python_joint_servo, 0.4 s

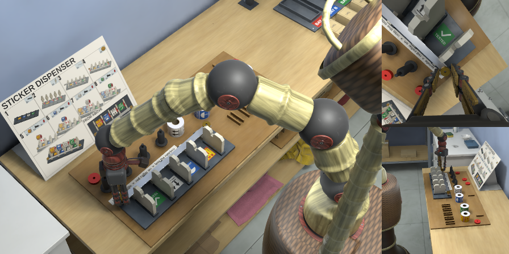R joints -26 25 32 80 0 42 -16, 587 274 73, 0 0 -100, -68 74 0, 33. Torso joints 249. Base. Camera -101 821 1492, 38 -49 -79, -80 -60 -1
arm.servo_j([-0.457, 0.435, 0.559, 1.405, -0.002, 0.740, -0.284])
arm.gripper.move(0.033)
torso.move(0.249)
base.move(0.000, 0.000, 0.000)

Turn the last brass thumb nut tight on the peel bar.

arm.servo_j([-0.456, 0.432, 0.560, 1.407, 0.005, 0.734, -1.067])
arm.gripper.move(0.021)
